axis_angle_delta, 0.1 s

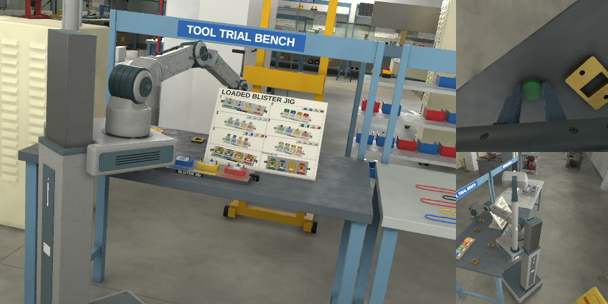R 724 202 861, 0 1 -100, 9 -100 -1, 27. Base. Camera -878 -1469 1423, 66 70 -26, 74 -66 11

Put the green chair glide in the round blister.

position: 0.0 0.0 1.7; gripper: 1.9
base: 0.0 0.0 0.0
